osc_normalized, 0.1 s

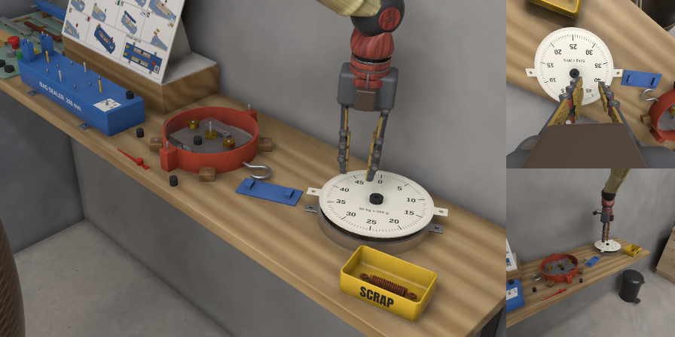R 659 -435 101, -1 1 -100, -38 92 2, 33. Camera -236 -845 723, 68 48 -55, 58 -82 0

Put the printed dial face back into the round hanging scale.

[-0.008, -0.074, -0.012, 0.000, -0.004, -0.016, 0.50]
